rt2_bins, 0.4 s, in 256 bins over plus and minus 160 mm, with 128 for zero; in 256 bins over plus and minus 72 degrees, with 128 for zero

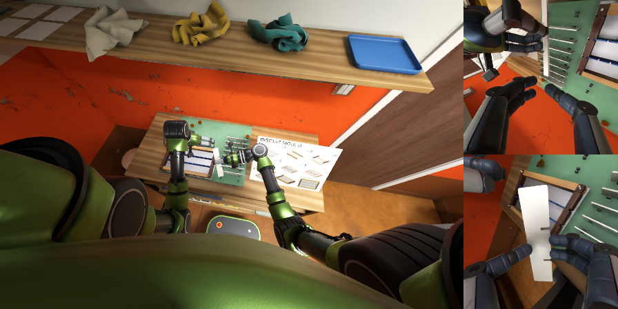R 422 144 999, 4 70 -71, 54 -62 -57, 23, tips 0 -21 129, 12 20 130, -12 20 130. L 476 194 1075, 30 -62 -73, 10 78 -62, 12, tips 0 15 145, 12 -14 147, -12 -14 146. Base. Camera 96 12 1754, 45 8 -89, 18 -98 0

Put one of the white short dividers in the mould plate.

0 144 122 147 138 135 118 238 128 128 128 128 128 128 128 128 128 128 125 140 121 124 127 230 128 128 128 128 128 128 128 128 128 128 128 128
